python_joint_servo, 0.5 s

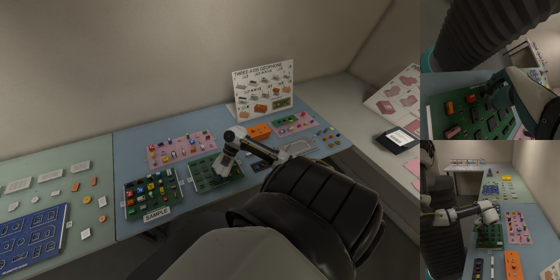R joints -13 45 107 83 -90 -107, 264 -311 39, 15 11 -98, -43 90 3, 6, tips 15 35 123, 24 57 124, 6 57 125, -10 43 56, -22 42 51. Torso joints 445. Base. Head -41 52. Camera 46 -54 737, 47 -41 -78, -66 -75 0
arm.servo_j([-0.233, 0.780, 1.872, 1.450, -1.564, -1.866])
arm.gripper.move(0.006)
arm.move_thumb(0.015, 0.035, 0.123)
arm.move_index(0.024, 0.057, 0.124)
arm.move_middle(0.006, 0.057, 0.125)
arm.move_ring(-0.010, 0.043, 0.056)
arm.move_little(-0.022, 0.042, 0.051)
torso.move(0.445)
base.move(0.000, 0.000, 0.000)
head.move(-0.720, 0.900)

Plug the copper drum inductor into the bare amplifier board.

arm.servo_j([-0.211, 0.729, 1.813, 1.406, -1.586, -1.912])
arm.gripper.move(0.000)
arm.move_thumb(0.018, 0.054, 0.117)
arm.move_index(0.022, 0.048, 0.121)
arm.move_middle(0.005, 0.048, 0.121)
arm.move_ring(-0.011, 0.042, 0.056)
arm.move_little(-0.021, 0.041, 0.051)
